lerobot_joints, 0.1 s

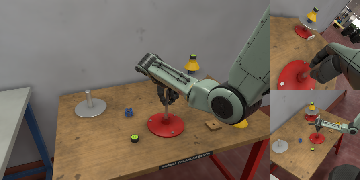R joints -25 10 84 -37 -94 89, 555 88 147, 0 0 -100, 40 -92 0, 5, tips 19 42 148, 31 65 150, 8 66 149, -13 52 67. Torso joints 830. Base. Camera -183 350 669, 85 -13 -51, -17 -99 -4
{"j1.pos": -25.3, "j2.pos": 9.8, "j3.pos": 84.3, "j4.pos": -37.1, "j5.pos": -94.0, "j6.pos": 88.9, "grip.pos": 4, "thumb_x.pos": 18.8, "thumb_y.pos": 41.6, "thumb_z.pos": 148.1, "index_x.pos": 31.4, "index_y.pos": 64.8, "index_z.pos": 149.9, "middle_x.pos": 7.6, "middle_y.pos": 65.5, "middle_z.pos": 149.4, "ring_x.pos": -13.4, "ring_y.pos": 51.9, "ring_z.pos": 67.1, "t1.pos": 829.7, "forward.pos": 0.0, "left.pos": 0.0, "turn_left.pos": 0.0}

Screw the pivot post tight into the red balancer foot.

{"j1.pos": -25.1, "j2.pos": 16.4, "j3.pos": 75.5, "j4.pos": -35.3, "j5.pos": -104.0, "j6.pos": 105.7, "grip.pos": 0, "thumb_x.pos": 20.8, "thumb_y.pos": 56.7, "thumb_z.pos": 143.1, "index_x.pos": 29.2, "index_y.pos": 57.3, "index_z.pos": 146.8, "middle_x.pos": 7.9, "middle_y.pos": 57.9, "middle_z.pos": 146.5, "ring_x.pos": -13.4, "ring_y.pos": 52.0, "ring_z.pos": 67.0, "t1.pos": 829.8, "forward.pos": 0.0, "left.pos": 0.0, "turn_left.pos": 0.0}
